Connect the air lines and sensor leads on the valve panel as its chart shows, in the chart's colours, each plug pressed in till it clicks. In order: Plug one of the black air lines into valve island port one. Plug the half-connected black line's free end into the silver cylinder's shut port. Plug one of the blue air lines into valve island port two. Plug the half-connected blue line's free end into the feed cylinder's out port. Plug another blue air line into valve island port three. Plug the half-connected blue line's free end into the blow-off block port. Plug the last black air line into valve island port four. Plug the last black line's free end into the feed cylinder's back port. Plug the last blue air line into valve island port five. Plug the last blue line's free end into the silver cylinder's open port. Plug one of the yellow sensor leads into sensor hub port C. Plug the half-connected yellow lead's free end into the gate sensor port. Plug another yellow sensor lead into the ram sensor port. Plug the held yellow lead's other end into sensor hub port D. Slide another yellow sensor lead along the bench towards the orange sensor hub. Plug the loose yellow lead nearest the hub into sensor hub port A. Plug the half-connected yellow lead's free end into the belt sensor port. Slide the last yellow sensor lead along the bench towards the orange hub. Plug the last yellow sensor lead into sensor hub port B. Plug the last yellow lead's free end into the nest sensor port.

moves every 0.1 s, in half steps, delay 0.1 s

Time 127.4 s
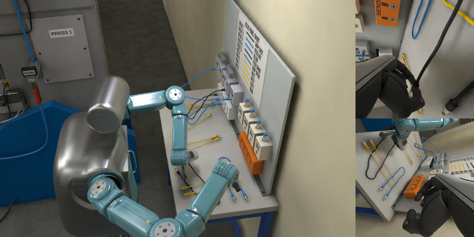C537 R549744470549587507485500599012t517528607i517566608m506543574e489707386 L500799556464579550418500442002t518466606i518442608m507457565e489720577

hold
hold
R481502473 L517472487
R460504442500500502500 L533442473e503462482
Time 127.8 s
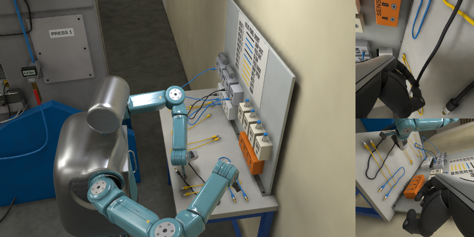C537 R549744470549587507485500599012t517528607i517566608m506543574e489707386 L500798556464579550418500442002t518466606i518442608m507456563e489720577

R445502418500500504500 L545420462e503448474
R441504410 L552412458500502500500e501444470
R445506418500500504500 L556410456500508500500e497430460
R453504430500498504500 L556408456500516500500e493428460
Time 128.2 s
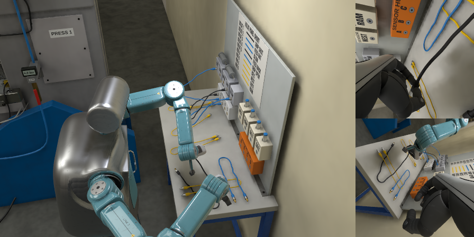C537 R537745453548587507485500599012t517528607i517566608m506543574e477711374 L510782548465579550418500443002t518466606i518442608m507456563e489710572

R470502457 L556410456498528500500e487432471
L558412458496540500500
L557418462494552500500t500492496i501508495m500499499
L557420464494560500500t500490495i502510494
